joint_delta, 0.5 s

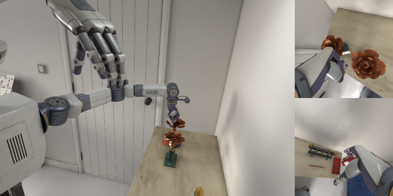R joints 149 -5 -97 47 -67 98 -128, 482 76 1526, 0 0 -100, 100 0 0, 96, tips 15 -12 123, 21 106 124, 4 106 125, -13 107 122, -28 104 102. L joints 66 87 -62 56 82 -89 46, 385 732 1054, -12 -50 -86, -20 -84 51, 0, tips 21 -44 80, 17 -46 124, 6 -44 74, -10 -40 66, -22 -39 60. Torso joints 765. Base. Camera 736 -167 1620, -46 80 -38, 86 51 4

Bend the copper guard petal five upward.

R500499500499500500500500 L452582465633570528773500t500499500i499499500m500500500r500500500l500500500 B500500500
